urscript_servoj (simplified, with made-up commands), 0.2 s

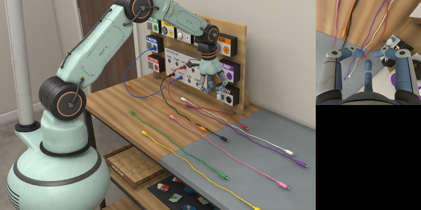R joints 3 38 79 -1 50 1, 606 -42 145, 11 -3 -99, 99 -7 11, 22, tips 0 -19 133, 17 10 133, -16 10 133. Torso joints 290. Base. Camera -428 -1063 828, 53 72 -45, 79 -62 -7
servoj([0.0599, 0.6641, 1.3767, -0.0167, 0.8663, 0.0231])
rq_move(215)
set_thumb([0.000, -0.019, 0.133])
set_index([0.017, 0.010, 0.133])
set_middle([-0.016, 0.010, 0.133])
set_torso([0.290])
set_base([0.000, 0.000, 0.0000])

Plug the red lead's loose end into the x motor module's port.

servoj([0.1516, 0.7801, 1.1910, 0.0132, 0.9798, -0.0147])
rq_move(214)
set_index([0.016, 0.010, 0.133])
set_middle([-0.016, 0.009, 0.132])
set_base([0.000, 0.000, 0.0001])
